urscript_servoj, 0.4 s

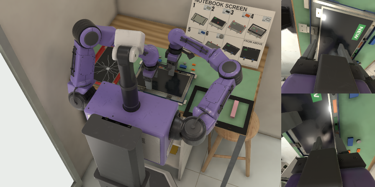R joints 107 19 77 86 -32 -105 6, 485 -24 47, -14 2 -99, 99 0 -14, 44. L joints 163 -1 37 123 -7 -49 154, 377 52 47, 9 2 -100, 100 1 9, 70. Torso joints 637. Base. Camera -562 -357 1228, 56 28 -78, 39 -92 -6
servoj([1.8741, 0.3385, 1.3354, 1.5044, -0.5650, -1.8243, 0.1071]) # right
rq_move(135) # right
servoj([2.8522, -0.0115, 0.6465, 2.1395, -0.1292, -0.8530, 2.6838]) # left
rq_move(65) # left
set_torso([0.637])
set_base([0.000, 0.000, 0.0000])

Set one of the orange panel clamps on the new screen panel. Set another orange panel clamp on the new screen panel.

servoj([1.8891, 0.3374, 1.3369, 1.5007, -0.5449, -1.8375, 0.1110]) # right
servoj([2.8569, 0.0085, 0.6562, 2.1353, -0.1340, -0.8816, 2.7026]) # left
set_base([0.000, 0.000, 0.0001])
